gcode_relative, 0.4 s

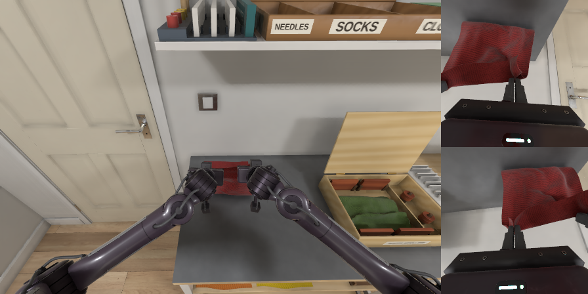R 579 -111 1039, 77 -1 -64, 2 100 0, 2. L 585 41 1022, 77 -4 -64, 5 100 0, 2. Base. Head 0 42. Camera 139 0 1548, 74 0 -67, 0 -100 0

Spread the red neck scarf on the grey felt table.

T1 G91 G1 X-36.3 Y0.2 Z-32.2 A-0.4 B4.4 C0.0 S0.0
T2 G91 G1 X-34.8 Y-0.1 Z-31.6 A0.3 B4.4 C-2.2 S0.0
